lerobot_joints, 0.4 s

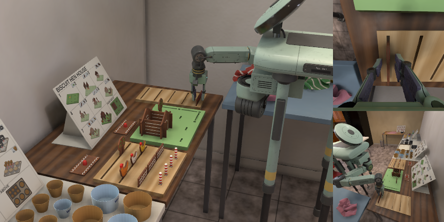R joints 103 104 -78 126 -81 95 -69, 526 -272 44, 1 -17 -98, 100 4 0, 33. Torso joints 556. Base. Camera 57 1610 926, 29 -85 -45, -95 -33 1
{"j1.pos": 102.8, "j2.pos": 103.6, "j3.pos": -78.1, "j4.pos": 125.6, "j5.pos": -81.4, "j6.pos": 95.2, "j7.pos": -68.5, "grip.pos": 27, "t1.pos": 555.6, "forward.pos": 0.0, "left.pos": 0.0, "turn_left.pos": 0.0}

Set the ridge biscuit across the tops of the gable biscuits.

{"j1.pos": 102.8, "j2.pos": 103.5, "j3.pos": -78.2, "j4.pos": 125.6, "j5.pos": -81.5, "j6.pos": 95.1, "j7.pos": -68.5, "grip.pos": 35, "t1.pos": 555.6, "forward.pos": -0.1, "left.pos": -0.1, "turn_left.pos": 0.0}
